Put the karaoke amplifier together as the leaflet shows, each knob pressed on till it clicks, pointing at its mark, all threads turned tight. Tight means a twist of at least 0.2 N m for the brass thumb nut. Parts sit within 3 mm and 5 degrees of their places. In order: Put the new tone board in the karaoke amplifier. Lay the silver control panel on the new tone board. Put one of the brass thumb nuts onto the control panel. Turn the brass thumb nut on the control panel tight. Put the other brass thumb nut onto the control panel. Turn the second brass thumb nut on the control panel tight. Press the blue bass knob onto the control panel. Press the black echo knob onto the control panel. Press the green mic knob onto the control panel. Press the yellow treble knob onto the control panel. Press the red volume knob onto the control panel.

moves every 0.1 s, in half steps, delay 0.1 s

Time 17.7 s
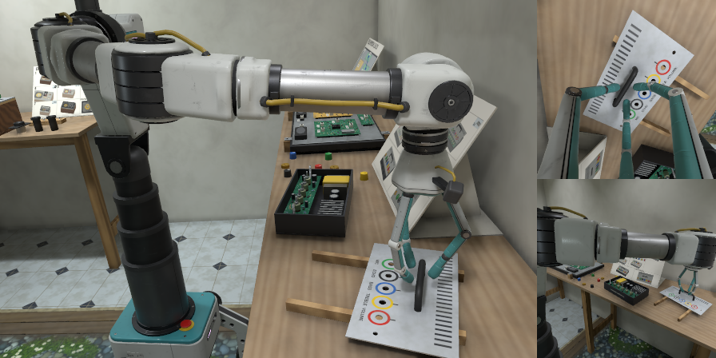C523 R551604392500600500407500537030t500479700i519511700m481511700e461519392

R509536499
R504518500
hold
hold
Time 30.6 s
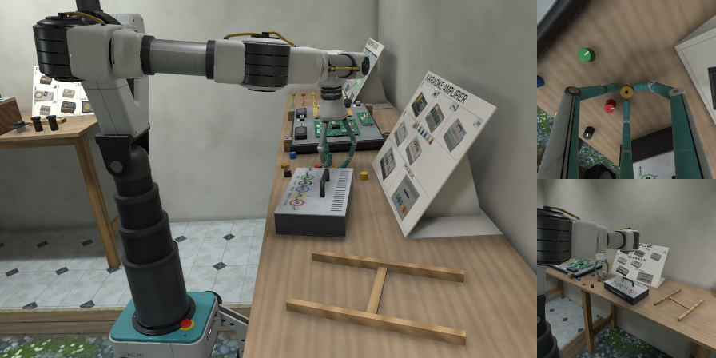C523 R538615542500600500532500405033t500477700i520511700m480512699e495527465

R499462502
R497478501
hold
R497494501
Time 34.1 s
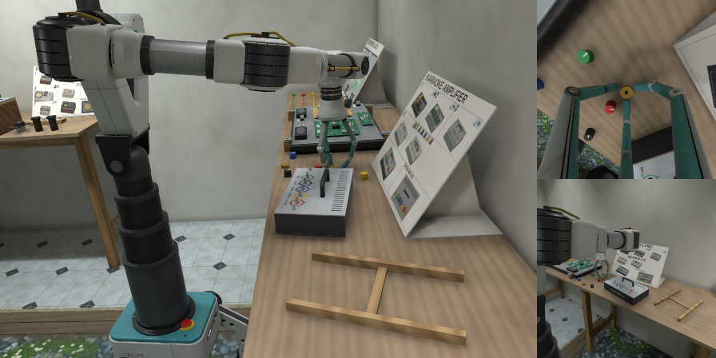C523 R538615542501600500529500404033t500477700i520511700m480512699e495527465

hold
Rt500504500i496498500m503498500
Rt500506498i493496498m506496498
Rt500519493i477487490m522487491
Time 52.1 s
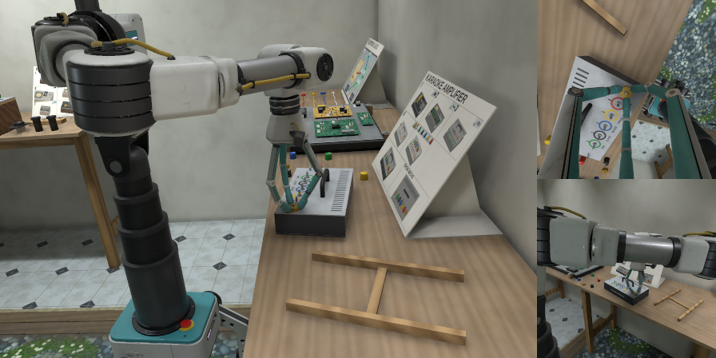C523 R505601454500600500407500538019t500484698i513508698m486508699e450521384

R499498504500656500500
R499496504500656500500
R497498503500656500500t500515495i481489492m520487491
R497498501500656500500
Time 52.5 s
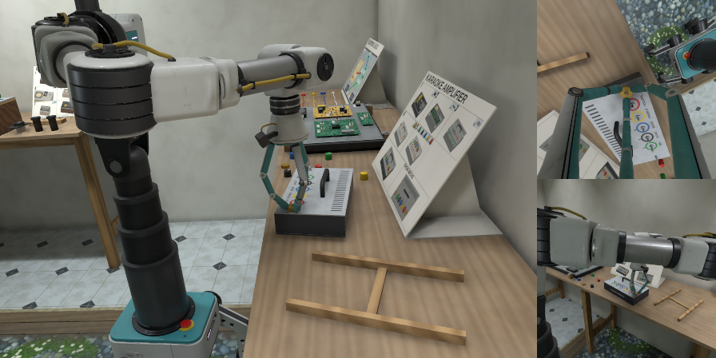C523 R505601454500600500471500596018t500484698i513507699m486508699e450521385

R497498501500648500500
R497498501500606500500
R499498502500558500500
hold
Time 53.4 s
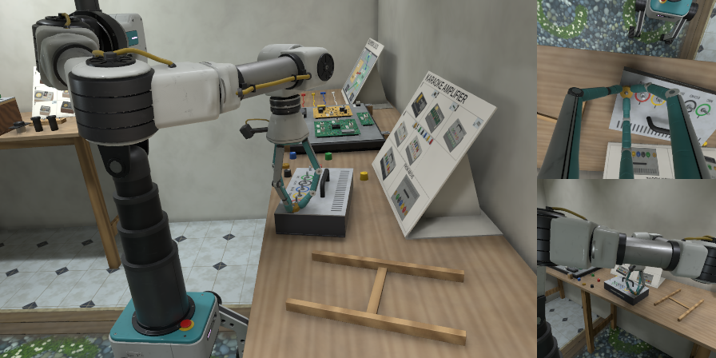C523 R505601454500600500549500587019t500485698i513507699m486508699e450524385

R497488501500452500500t500499500i501500500m499500500e497486497
R499490502500404500500t500498500i501500499m499501500
R499492502500366500500t500497500i501500499m499501499
R499494502500350500500i503502500m498501500
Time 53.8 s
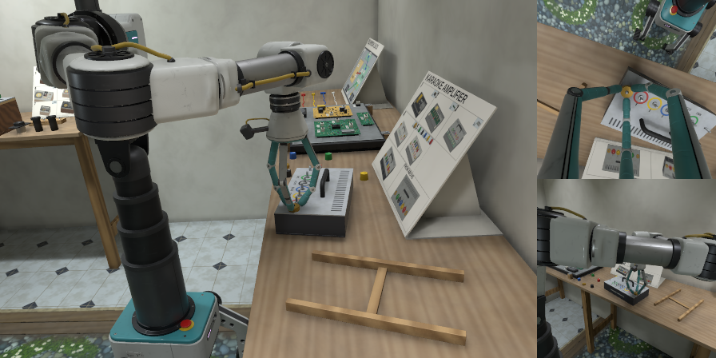C523 R505599454500600500519500598022t500483698i515508699m484509699e450522385

R497496503500346500500t500497500i504502500m498501500
R497498503498344499500t500497501i503502501m498501501e497492497
R499498504498344499500
R499498502498344499500
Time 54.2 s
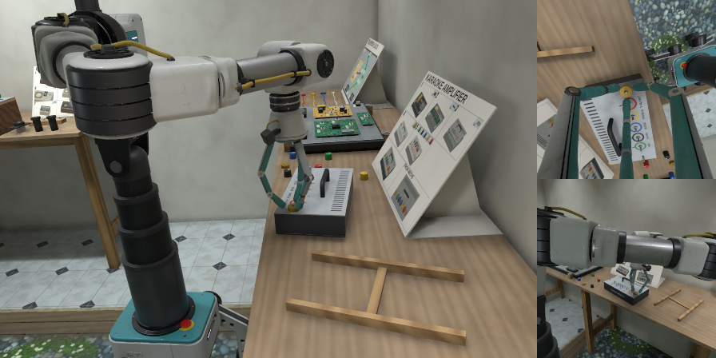C523 R504599454500600500437500578030t500479699i519510699m482511699e450521384

R499496502500344500500
R499498502500344500500e495492496
R499498502500344500500
R499498504500346500500
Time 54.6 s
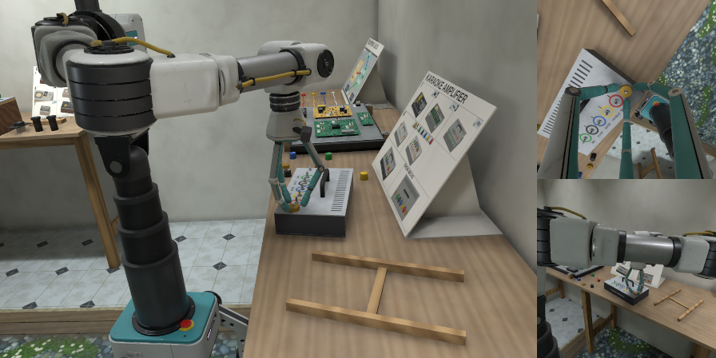C523 R505599454500600500400500500031t500478699i519511700m481511700e450520384

R499498504500346500500
R497496503500346500500
R497496501500344500500e495492496
R497496501500344500500
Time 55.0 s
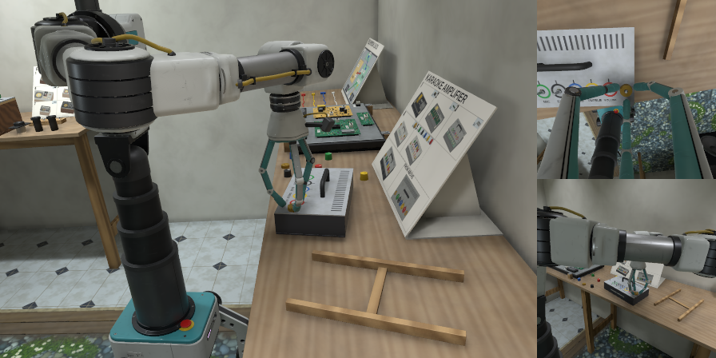C523 R505599454500600500436500423031t500478699i519511700m481511700e450519385

R499498502500344500500
R497500503500344500500
R499498504500344500500e495496496
R499498504500344500500
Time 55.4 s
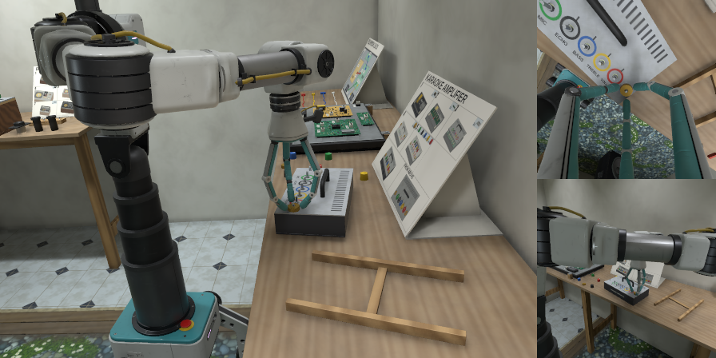C523 R505599454500600500520500402031t500478699i519511700m481511700e450518384

R499496502500344500500
R499498502500344500500e495494496
R499498502500346500500
R497498501498346499500
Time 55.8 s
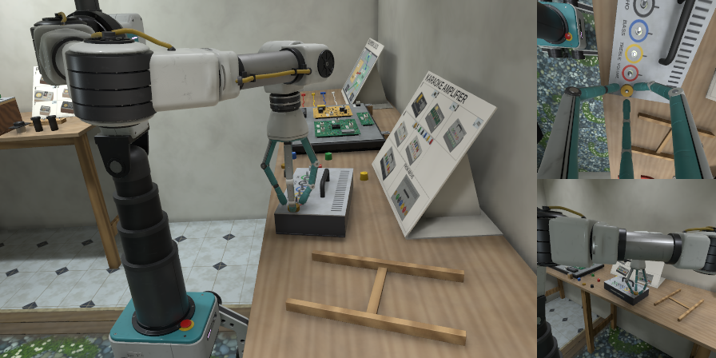C523 R505599454500600500589500454031t500478699i519511700m481511700e451518385

R497500501498346499500
R497502501500352500500e495494496
R499502502500394500500
R499500504500440500500
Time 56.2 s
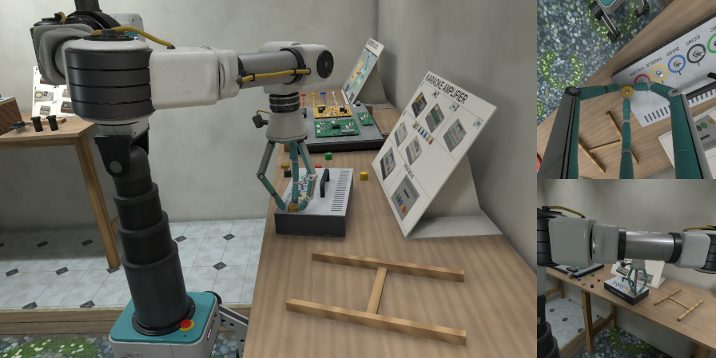C523 R505600454500600500593500537031t500478699i519511700m481511700e451517384

hold
R499498504
hold
hold
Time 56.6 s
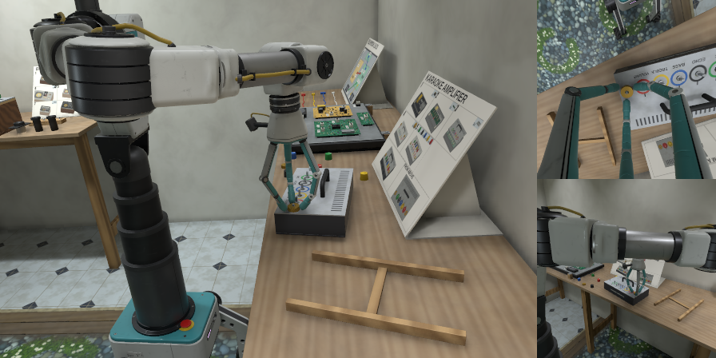C523 R505600454500600500585500552031t500478699i519511700m481511700e451516385

R499502502t500504500i495498500m504497500
R499506502
Rt500504500
Rt500506498i492495497m509495497
Rt500511496i485491494m515491494
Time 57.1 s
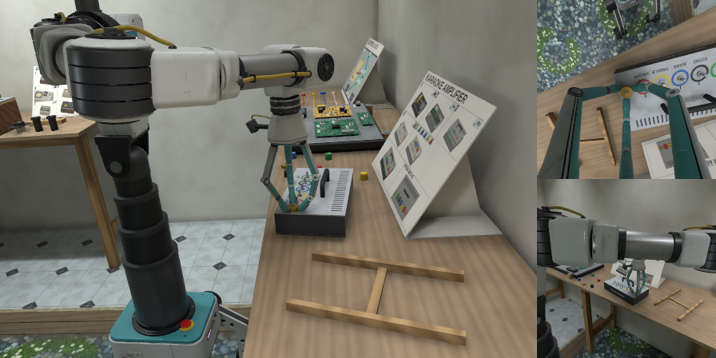C523 R505601454500600500585500552023t500482699i515509700m484509700e451517385

R497498503500508500500t500509497i487492495
R497498503500550500500m513492495
R497498501500598500500t500509497i487492495m514492494
R499498502500636500500i486492494m514491494
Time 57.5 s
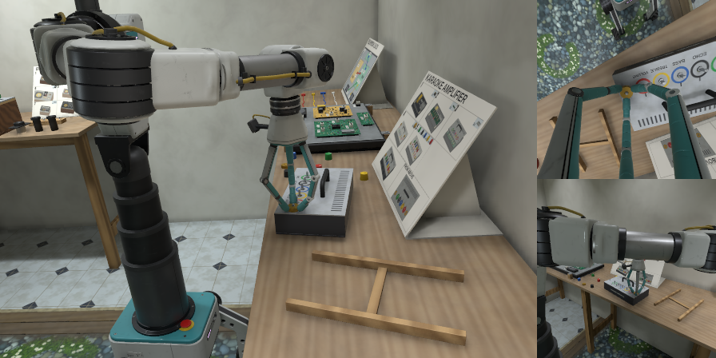C523 R505601454500600500592500540019t500484698i514508699m486508699e451517385

R499498502500650500500t500511497i484491494m515490494
R499498502500654500500t500512496i483491493m516490493e496504499
R497498501500654500500t500513496i482491493m518489493
R497498501500656500500m517489493
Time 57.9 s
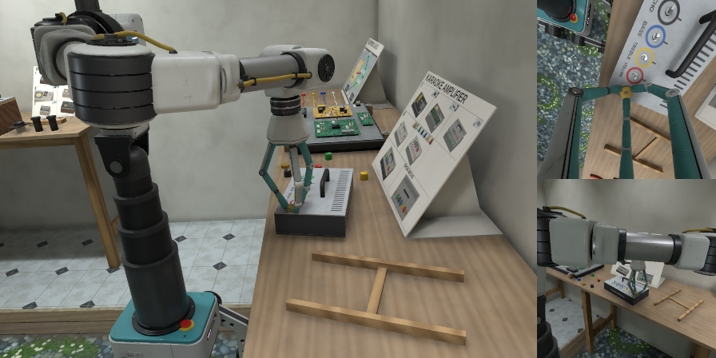C523 R505601454500600500591500459019t500484698i513508699m486508699e451518385

R497498501500656500500
R497498501500656500500e496504499
R499498502500656500500
R499496502500654500500
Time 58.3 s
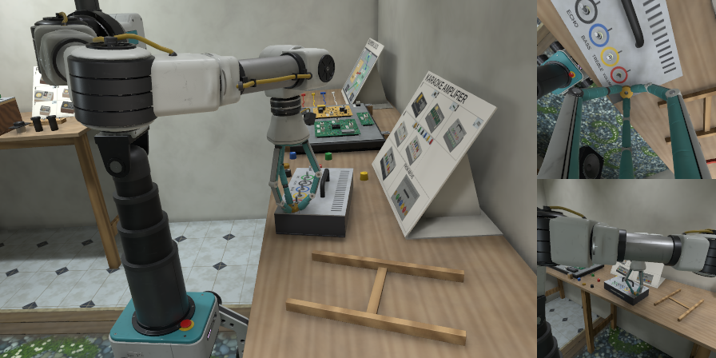C523 R505601454500600500525500403019t500484698i513508699m486508699e451519385

R497498503500654500500
R497498503498656499500
R497498503498656499500i484491494e498502499
R499498502498656499500
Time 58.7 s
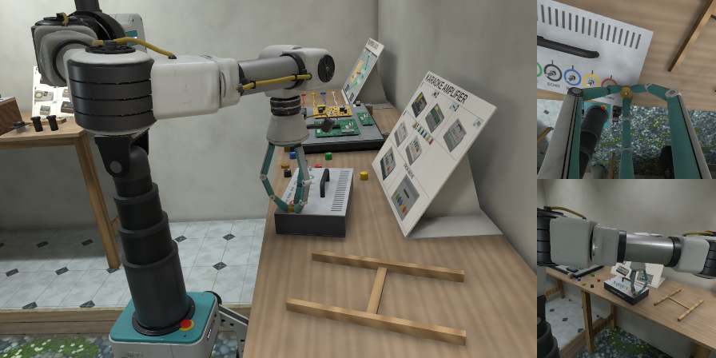C523 R505601454500600500441500419019t500484698i513508699m486508699e450520385

R499496502500656500500
R499498502500656500500
R497498501500656500500
R497498503500654500500e494504498
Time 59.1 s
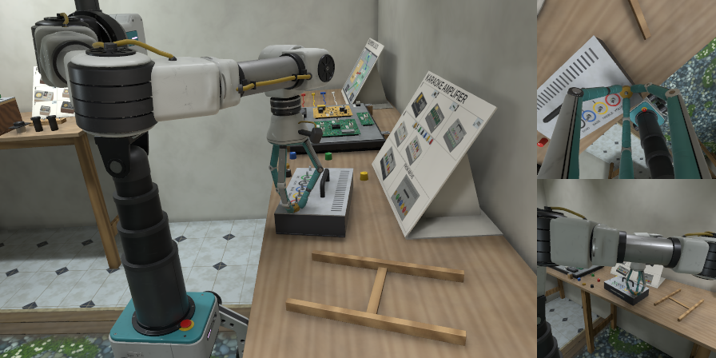C523 R505601454500600500400500495019t500484698i513508699m486508699e450521385

R499496504500654500500
R499498502500656500500
R499498502500656500500
R499498502500656500500
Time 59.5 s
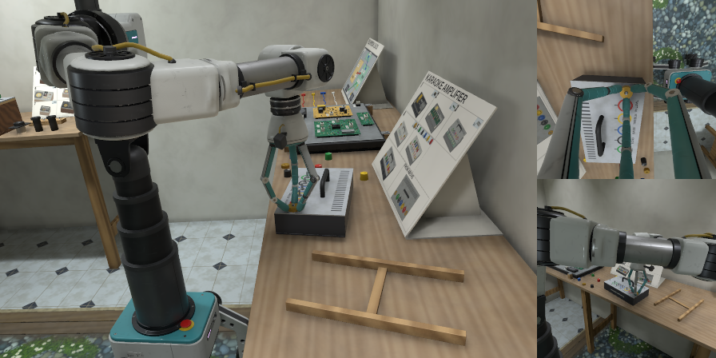C523 R505601454500600500433500574019t500484698i513508699m486508699e450522385

R497496501498656499500e498504499
R499498502498656499500
R499498502500646500500
R499498502500606500500t500512496m516489494
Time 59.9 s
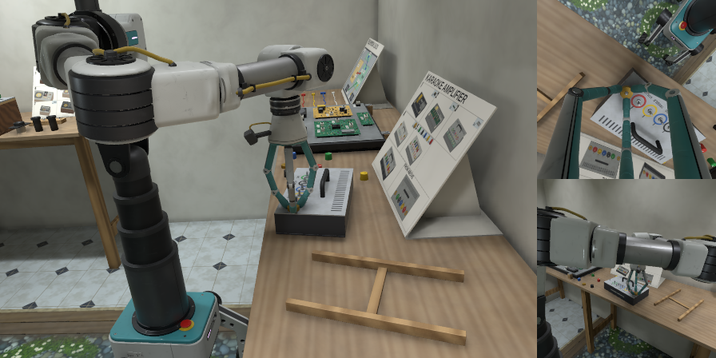C523 R505601454500600500515500599019t500484698i513508699m486508699e450523385

R497498501500558500500
hold
hold
hold
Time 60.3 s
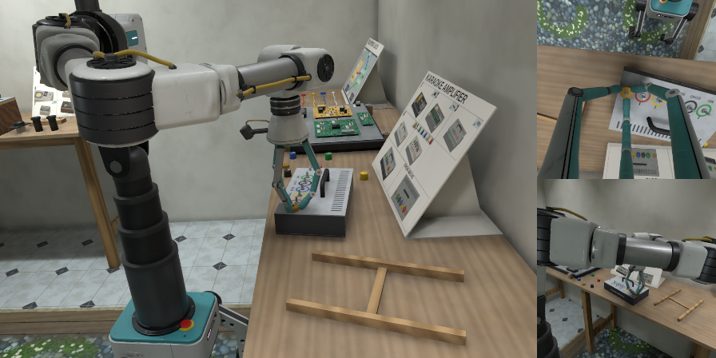C523 R505601454500600500549500587019t500484698i513508699m486508699e450524385

Rt500511496i485491494m516489493
R499496502t500506498i492495497m508494497
R499492502t500500501i500500501m500500501
R499488502500474500500t500499500i501500500m499501500
R497488501500428500500t500499500i501501500m499501500
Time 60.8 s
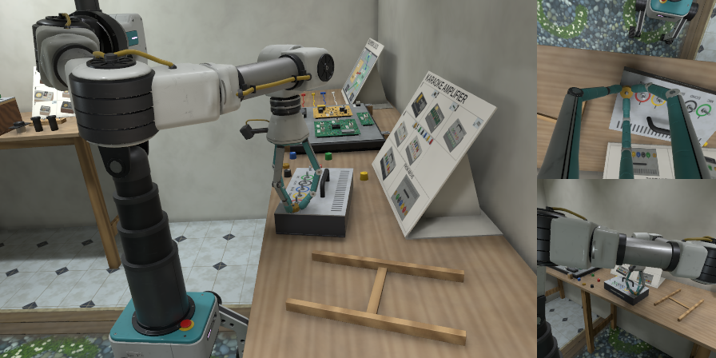C523 R505601454500600500548500588022t500483699i514509700m485509700e450524385

R497490503500382500500t500498499i501501499m499501499e497488497
R497494503500356500500t500498500i502501500m498501500e497486497
R499496504500346500500i502501500m498501500
R499496502500346500500t500498501i503501500m498501500
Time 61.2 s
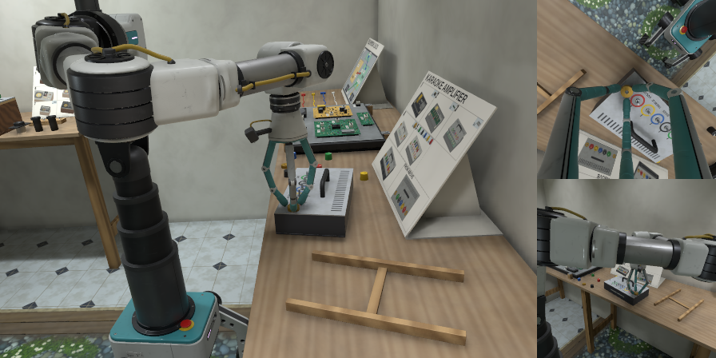C523 R505599454500600500487500599026t500481698i516510699m483510699e450522385

R499498502500344500500
R497498501500344500500t500498501
R497498503498344499500m499500500e497492497
R497498503498346499500
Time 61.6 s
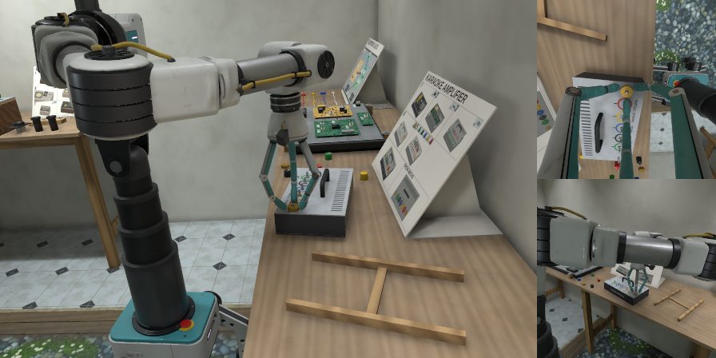C523 R505599454500600500415500552030t500479699i518511699m481511699e450522385

R499498504498346499500
R499498502500344500500
R499498502500344500500e495494496
R499496502500344500500
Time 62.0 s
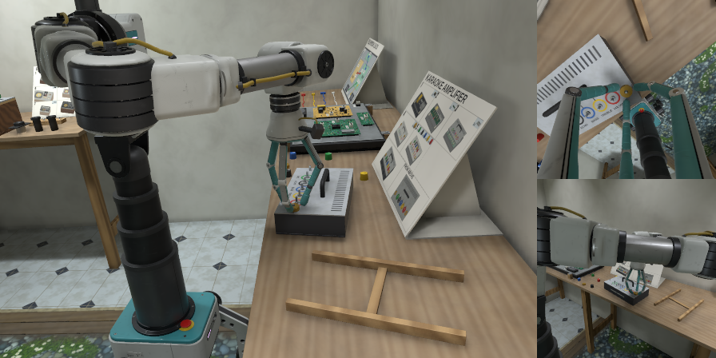C523 R505600454500600500405500467031t500478700i519511699m481511699e450521385

R499496502500346500500
R499498504500344500500
R497498501500344500500e495490496
R497498501500344500500
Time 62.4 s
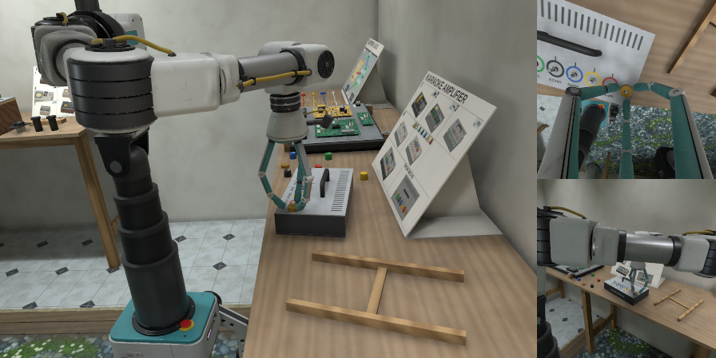C523 R505599454500600500465500406031t500478700i519511699m481511699e450520385

R497496501500346500500
R499498504500346500500
R499498504500344500500
R499498504500344500500
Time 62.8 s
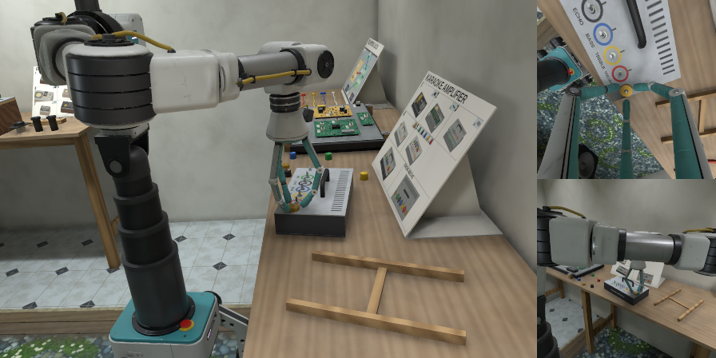C523 R505599454500600500551500414031t500478700i519511699m481511699e450518385

R497498501500344500500e495490496
R497498501500344500500
R499498502500344500500
R499502504498346499500
